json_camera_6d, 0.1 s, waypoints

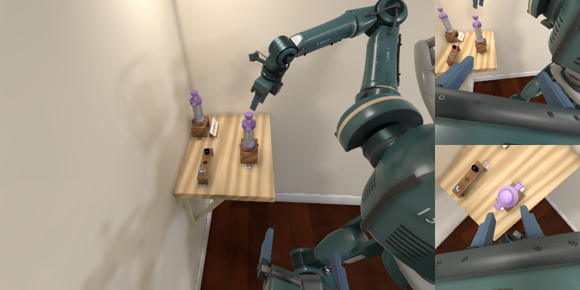R 140 -147 816, -19 55 81, 61 -58 54, 43. L 154 190 428, 29 -43 86, 94 30 -17, 110. Base. Camera 751, -10 -72 -68
{"right": {"position": [0.140, -0.147, 0.816], "rotation": [-0.767, -0.601, 0.227, 0.613, -0.579, 0.537], "gripper": 0.043}, "left": {"position": [0.154, 0.190, 0.428], "rotation": [0.182, -0.853, -0.489, 0.939, 0.298, -0.171], "gripper": 0.110}, "base": [0.000, 0.000, 0.000]}

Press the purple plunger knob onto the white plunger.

{"right": {"position": [0.160, -0.158, 0.781], "rotation": [-0.768, -0.597, 0.234, 0.614, -0.580, 0.535], "gripper": 0.043}, "left": {"position": [0.154, 0.190, 0.428], "rotation": [0.182, -0.853, -0.489, 0.939, 0.298, -0.171], "gripper": 0.110}, "base": [0.000, 0.000, 0.000]}
